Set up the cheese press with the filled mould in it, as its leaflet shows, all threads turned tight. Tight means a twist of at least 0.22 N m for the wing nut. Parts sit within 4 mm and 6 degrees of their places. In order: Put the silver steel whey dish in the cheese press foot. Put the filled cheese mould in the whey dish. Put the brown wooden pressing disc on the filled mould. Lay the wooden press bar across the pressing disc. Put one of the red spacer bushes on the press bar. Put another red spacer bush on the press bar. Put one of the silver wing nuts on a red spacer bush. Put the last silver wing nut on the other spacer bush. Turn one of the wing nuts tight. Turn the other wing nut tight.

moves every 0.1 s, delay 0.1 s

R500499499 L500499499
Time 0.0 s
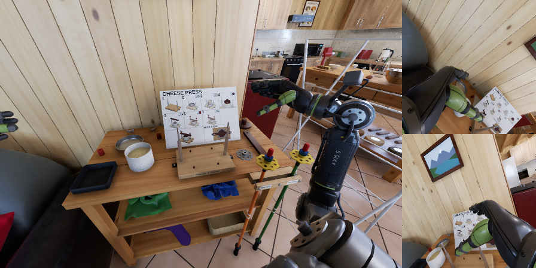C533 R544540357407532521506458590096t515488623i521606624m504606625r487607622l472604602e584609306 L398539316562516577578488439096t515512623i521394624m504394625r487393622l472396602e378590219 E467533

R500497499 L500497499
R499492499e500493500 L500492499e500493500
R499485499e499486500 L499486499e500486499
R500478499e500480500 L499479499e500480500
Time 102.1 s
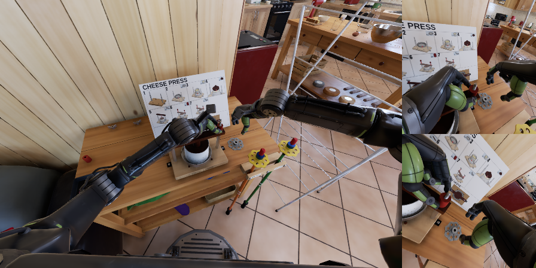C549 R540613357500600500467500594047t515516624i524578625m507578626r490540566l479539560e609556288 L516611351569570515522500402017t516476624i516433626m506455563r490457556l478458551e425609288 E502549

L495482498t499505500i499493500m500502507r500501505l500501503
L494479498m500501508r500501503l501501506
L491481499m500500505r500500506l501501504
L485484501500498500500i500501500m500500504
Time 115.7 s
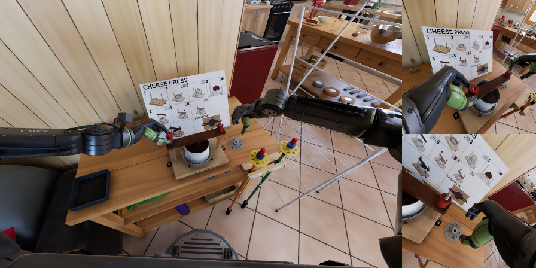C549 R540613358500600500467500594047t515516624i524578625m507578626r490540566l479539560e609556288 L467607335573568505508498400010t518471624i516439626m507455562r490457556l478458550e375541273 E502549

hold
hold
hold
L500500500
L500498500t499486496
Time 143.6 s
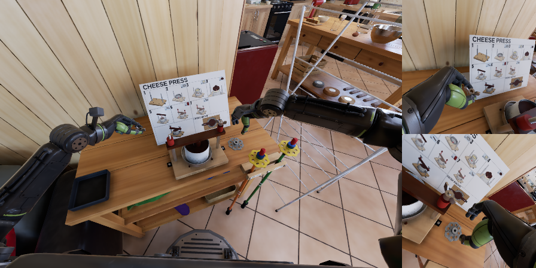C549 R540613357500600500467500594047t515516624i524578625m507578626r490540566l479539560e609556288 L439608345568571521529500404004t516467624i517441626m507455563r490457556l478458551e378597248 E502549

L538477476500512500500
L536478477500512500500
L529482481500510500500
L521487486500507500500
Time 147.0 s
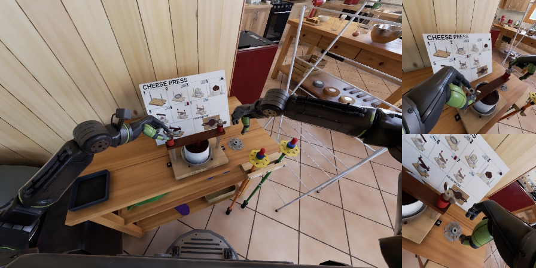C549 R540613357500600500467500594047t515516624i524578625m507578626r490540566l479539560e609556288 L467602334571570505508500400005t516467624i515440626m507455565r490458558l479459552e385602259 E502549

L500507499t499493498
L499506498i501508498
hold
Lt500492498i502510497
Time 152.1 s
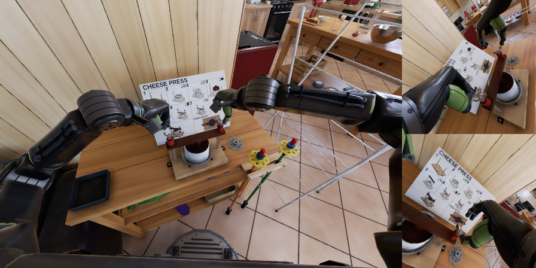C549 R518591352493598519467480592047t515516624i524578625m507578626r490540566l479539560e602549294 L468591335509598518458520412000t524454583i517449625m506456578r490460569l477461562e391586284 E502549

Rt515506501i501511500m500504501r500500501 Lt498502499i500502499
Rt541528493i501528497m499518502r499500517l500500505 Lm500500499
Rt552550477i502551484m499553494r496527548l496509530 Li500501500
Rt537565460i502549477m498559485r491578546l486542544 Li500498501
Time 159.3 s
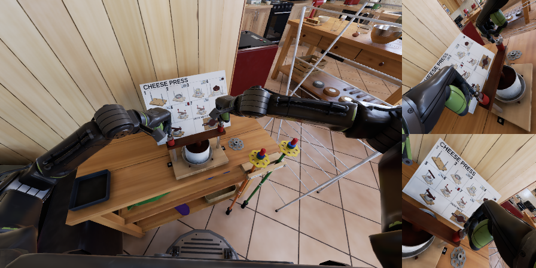C549 R519600357493598519467479592000t521544580i517548625m506543575r490540566l478539559e603555293 L469603339509598518458520411000t521456581i518455624m506456575r490460566l478461560e392592280 E502549

R514500486 L513499485i499496501
R509500482i500498499 L507499481
R501499481 L499499480i499497501
R494499482i500497499e499497501 L492499482i499497501
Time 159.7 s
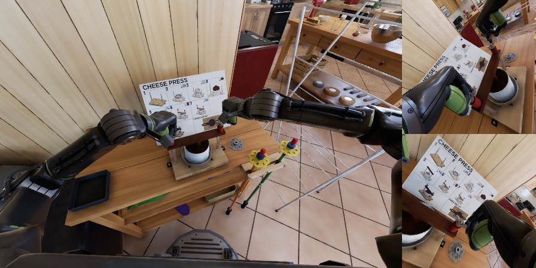C549 R524600351493598520467479592000t521544580i516553626m506543575r490540566l478539559e607555289 L473603333509598519458521412000t521456581i517451625m506456575r490460566l478461560e391593279 E502549

R487499486i501491497 L487500488i499499500
R483499491i501493498 L483500494
R481499497i501493498 L482499501i500502499
R481499504i500499500 L482499508i500502500
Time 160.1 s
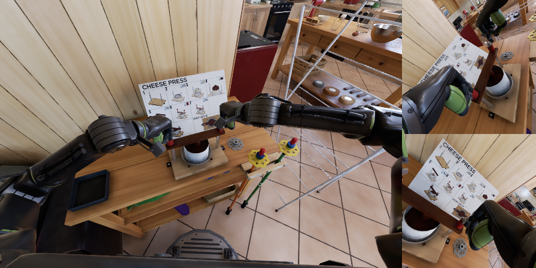C549 R519600347493598519467479592000t521544580i517547624m506543575r490540566l478539559e603554293 L467603329509598518458521412000t521456581i516448626m506456575r490460566l478461560e385591274 E502549

R486499512i500499500 L487500515i500503499
R491499516i500501500 L492500518i500503499
R499499517i500502501 L500499518i500503499
R506500515i499505502 L508499516i499500500
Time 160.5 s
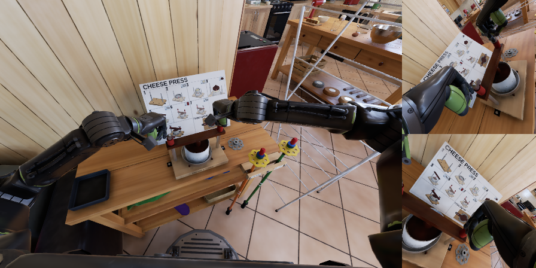C549 R514600352493598519467480592000t521544580i518542622m506543575r490540566l478539559e599555296 L464603335509598518458520412000t521456581i518455623m506456575r490460566l478461560e386590275 E502549

R513500511i499507502 L514499510i500499500
R518499506 L518499504i499497501
R519499499i499505501 L518499497i499496502
R518499493i499504501e513496490 L517499490
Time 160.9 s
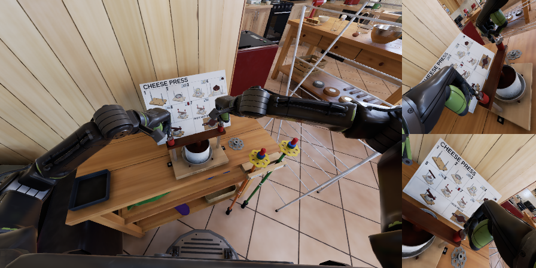C549 R519600356493598519467479592000t521543580i518546624m506543575r490540566l478539559e603555293 L469603339509598518458520411000t521456581i518456623m506456575r490460566l478461560e392592280 E502549

R515500487i499505501 L513499485
R510499483i499505501 L507499481i499498500
R503500481 L500499480
R496499483 L494499482
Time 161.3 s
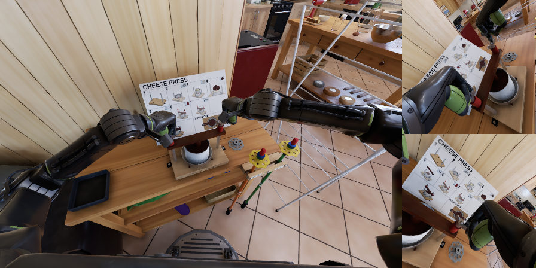C549 R524600351493598520467479592000t521544580i517551625m506543575r490540566l478539559e607554289 L472603333509598519458521412000t521456581i517450625m506456575r490460566l478461560e391593279 E502549

R493499488i500501500 L491499487i500501499
R492499493i499500500 L491499491i500502499
R493499496i499500500 L494500494
Ri500499500 Li501505498
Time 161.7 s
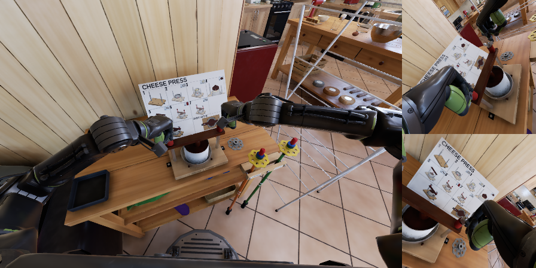C549 R521600348493598519467479592000t521544580i517550625m506543575r490540566l478539559e605554290 L470603329509598519458521412000t521456581i516447626m506456575r490460566l478461560e388593276 E502549

L496499497i501506498
Ri500498499 Li501507498
Ri500498499 Li501508497
Ri500498499
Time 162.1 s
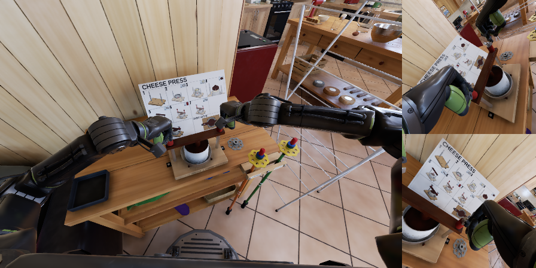C549 R521600348493598519467479592000t521544580i517549625m506543575r490540566l478539559e605554290 L469603329509598518458521412000t521456581i517447626m506456575r490460566l478461560e388593276 E502549

hold
Ri499502501 Li501509497
Li501509497
Ri500501500
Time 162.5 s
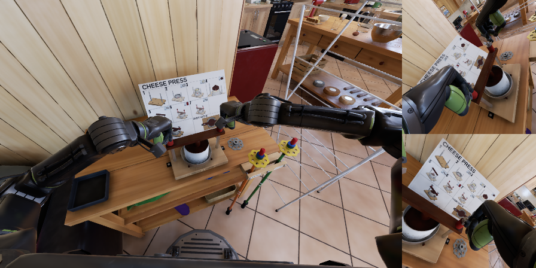C549 R521600348493598519467479592000t521544580i517549625m506543575r490540566l478539559e605554290 L469603329509598518458521412000t521456581i517449625m506456575r490460566l478461560e388593276 E502549

R496498499i500497499
R494499499 Li501509497
R494499499i501495498 Li502510497
Ri500497499
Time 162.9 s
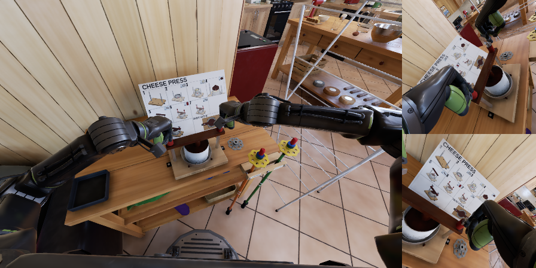C549 R520600348493598519467479592000t521544580i517548624m506543575r490540566l478539559e604555291 L469603329509598518458521412000t521456581i517450625m506456575r490460566l478461560e388593276 E502549

Li502511496
Ri500501500
hold
Li501512495
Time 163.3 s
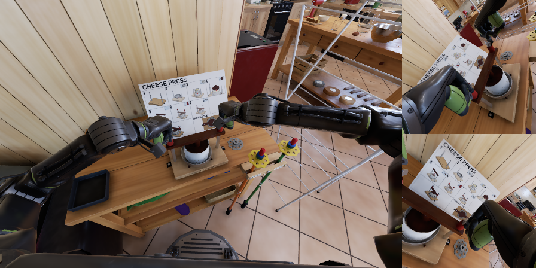C549 R520600348493598519467479592000t521544580i518545623m506543575r490540566l478539559e604555291 L469603329509598518458521412000t521456581i517450625m506456575r490460566l478461560e388593276 E502549

R497499499i500499500
R493498501
R490498502i500498499 Li502511496
Ri500501500 Li502512495
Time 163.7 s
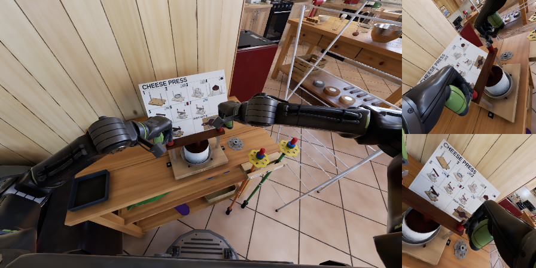C549 R518600348493598519467479592000t521544580i518543623m506543575r490540566l478539559e602555293 L469603329509598518458521412000t521456581i517452624m506456575r490460566l478461560e388593276 E502549

hold
R498499499i499505501 Li502510496
Ri499504501
R497499500
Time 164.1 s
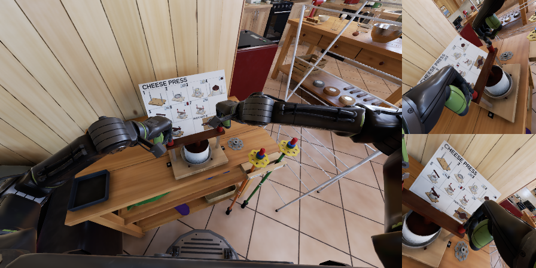C549 R517600349493598519467479592000t521544580i518542622m506543575r490540566l478539559e602555293 L469603329509598518458521412000t521456581i517453624m506456575r490460566l478461560e388593276 E502549

R494499503i499505502
R492499505i499504502 Li501505497
R494500504i499503502 Li499501500
Ri499502501 Li499498501
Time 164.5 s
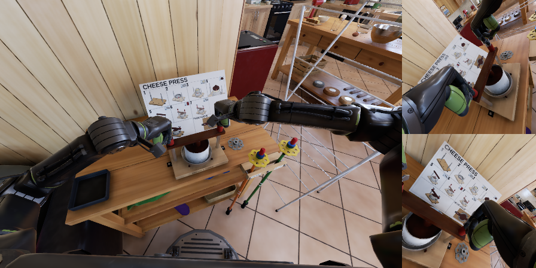C549 R515600350493598519467479592000t521544580i518544622m506543575r490540566l478539559e600555295 L469603329509598518458520412000t521456580i520461621m506456575r490460566l478461560e388592276 E502549

Ri500499500 Li498496502
Ri500497499 Li499496501
Ri500498499 Li499496502
Ri500502501 Lt500499500i499495502
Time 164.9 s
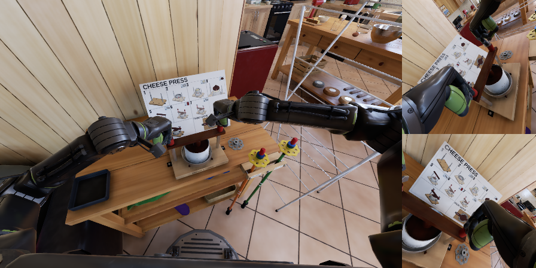C549 R515600351493598519467479592000t521544580i518543622m506543575r490540566l478539559e600555295 L469603328509598518458520412000t521457581i518458622m506456575r490460566l478461560e388592276 E502549

Ri499505502 Li499494502
R501500500i499505502 Li498492503
Li497489504
Ri499504501 Li497489504
Li498490503
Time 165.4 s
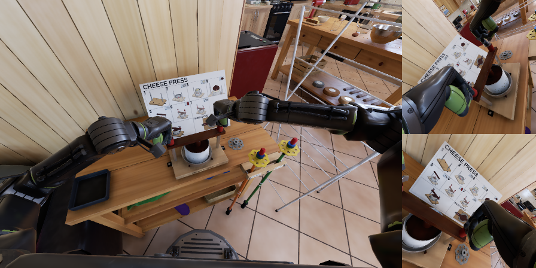C549 R515600351493598519467479592000t521544580i518545623m506543575r490540566l478539559e601555296 L469603329509598518458520412000t521456580i518457623m506456575r490460566l478461560e388592277 E502549

Ri499504502 Li497489504
R499500502i499506502
R497500505
R497499508i499504501 L500499503i497486504
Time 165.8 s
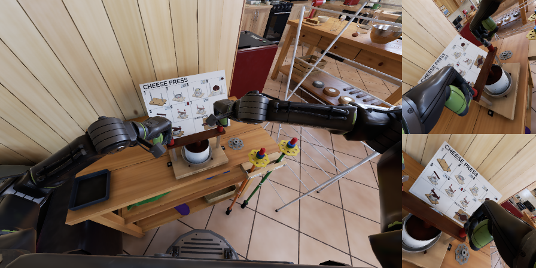C549 R515601352493598519467479592000t521544580i518546623m506543575r490540566l478539559e600555296 L469603329509598518458520412000t521456580i518457623m506456575r490460566l478461560e388592277 E502549

R498499510i499506502
R500499508i499507503
Ri499508502 Li497485504
Li497484504
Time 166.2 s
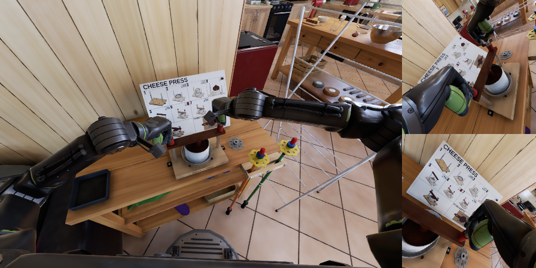C549 R514600355493598519467479592000t521544580i517550625m506543575r490540566l478539559e599555297 L469603328509598518458520412000t521456580i518457623m506456575r490460566l478461560e388592277 E502549

hold
R501500501i500498500
R503500502i500496499 Li497484504
R506500503i501494498
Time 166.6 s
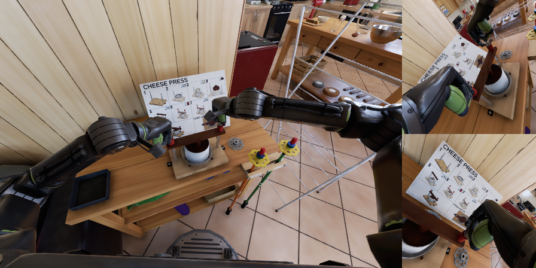C549 R514600355493598519467479592000t521544580i517551625m506543575r490540566l478539559e599555297 L469603328509598518458520412000t521456580i518456623m506456575r490460566l478461560e388592277 E502549

R508500504i501494498 Li496483504
R508500503i501495498e505495497
R506500502i500499500e503495498
Ri500498499e503499498 Li496482504
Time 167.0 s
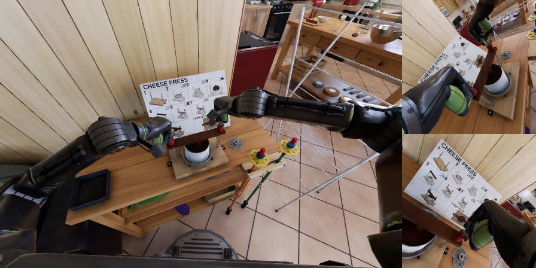C549 R517600356493598520467479592000t521544580i518545623m506543575r490540566l478539559e600554296 L469603328509598518458520412000t521456580i518456623m506456575r490460566l478461560e388592277 E502549

Ri500498499
Ri500496498 Li496481505
hold
R503499500 Li496479505
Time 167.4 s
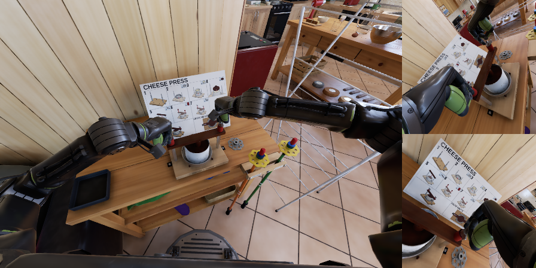C549 R517601356493598520467479592000t521544580i518545623m506543575r490540566l478539559e601555296 L469604328509598518458520412000t521456580i518456623m506456575r490460566l478461560e388593277 E502549

R507499499i501496498 Li496478505
R511500498i501495498
Li496478505
R506501500
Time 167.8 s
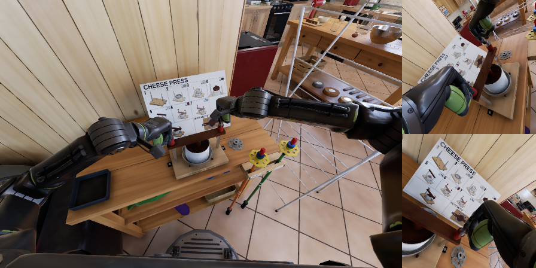C549 R519600356492598520466479592000t521544580i518545623m506543575r490540566l478539559e602555295 L469604328509598518458520412000t521456580i518454624m506456575r490460566l478461560e388593277 E502549

Ri501493497 Li496478505
Ri501492496
R506501500i501491496 Li495477505
R510501497
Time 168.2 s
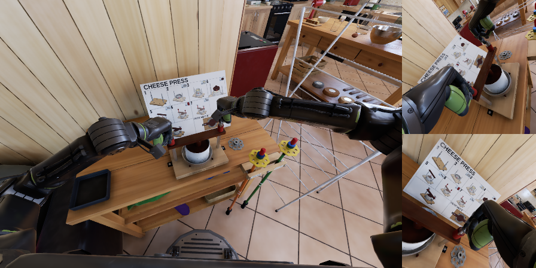C549 R519600356492598520466479592000t521544580i518545623m506543575r490540566l478539559e603555295 L470604328510598518457520412000t521456580i518454624m506456575r490460566l478461560e389593277 E502549

R515501494 Li495477505
R515502495 Li495476505
Ri502488495
Ri502488495
